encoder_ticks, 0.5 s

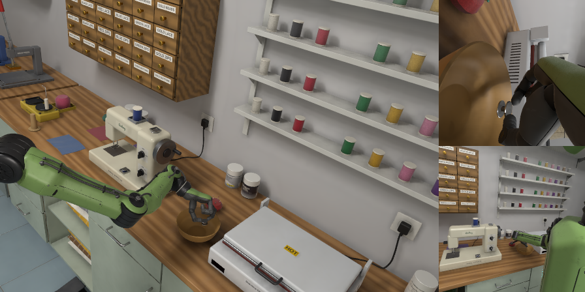R joints 4 58 69 -90 43, 290 -716 76, -65 -28 -71, 33 -94 7, 9, tips 18 30 107, 18 62 109, 6 45 64, -10 42 57. Torso joints 763. Camera -728 -587 984, 86 -12 -49, -6 -99 13
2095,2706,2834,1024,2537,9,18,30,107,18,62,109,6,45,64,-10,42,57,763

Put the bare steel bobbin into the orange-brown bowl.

1984,2703,2870,1176,2550,0,17,34,105,19,57,107,6,45,64,-10,41,58,763
